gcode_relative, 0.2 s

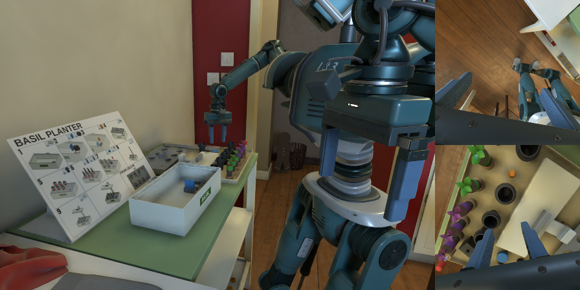R 232 -476 125, 1 -1 -100, 99 17 1, 44. L 253 329 293, 0 -1 -100, 0 -100 1, 110. Base. Camera 507 589 447, -24 -92 -30, -97 25 0

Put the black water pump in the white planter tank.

T1 G91 G1 X-34.9 Y-31.0 Z-1.4 A0.3 B-0.2 C6.6 S44.1
